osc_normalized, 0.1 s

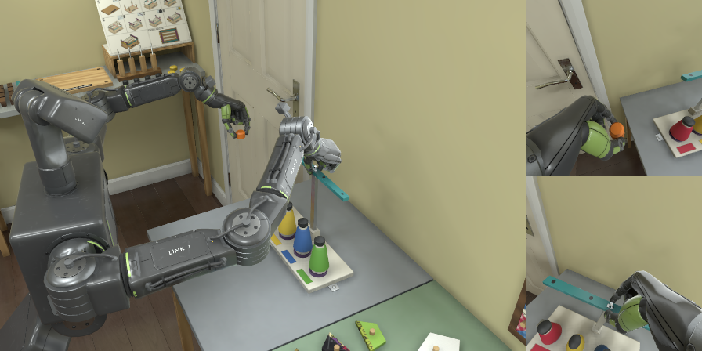R 626 110 250, -5 34 -94, 99 17 0, 6, tips 16 31 124, 16 60 125, 7 45 64, -10 42 56, -22 42 51. L 498 436 214, 11 -45 -89, -96 -26 1, 14, tips 16 -27 124, 15 -68 125, 7 -44 68, -10 -42 60, -21 -40 54. Base. Camera 196 -945 978, 22 81 -55, 96 -28 -3

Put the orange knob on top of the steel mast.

[0.000, 0.000, 0.000, 0.000, 0.000, 0.000, 0.80, -0.001, -0.017, 0.001, -0.001, 0.018, 0.001, 0.000, 0.000, 0.000, 0.000, 0.000, 0.000, 0.000, 0.000, 0.000, 0.000, 0.000, 0.000, 0.000, 0.000, 0.000, 1.00, 0.000, 0.000, 0.000, 0.000, 0.000, 0.000, 0.000, 0.000, 0.000, 0.000, 0.000, 0.000, 0.000, 0.000, 0.000, 0.000, 0.000, 0.000]
